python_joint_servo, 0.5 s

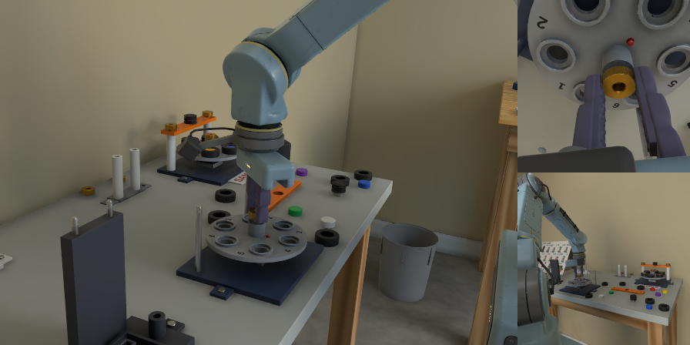R joints -53 39 -37 102 14 57 120, 512 239 83, 0 -1 -100, -74 68 -1, 21. Torso joints 506. Base. Camera 224 867 367, 39 -86 -32, -90 -43 5
arm.servo_j([-0.927, 0.683, -0.639, 1.782, 0.251, 0.991, 2.095])
arm.gripper.move(0.021)
torso.move(0.506)
base.move(0.000, 0.000, 0.000)

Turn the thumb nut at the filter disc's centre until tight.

arm.servo_j([-0.767, 0.644, -0.387, 1.740, 0.051, 0.953, 1.431])
arm.gripper.move(0.034)
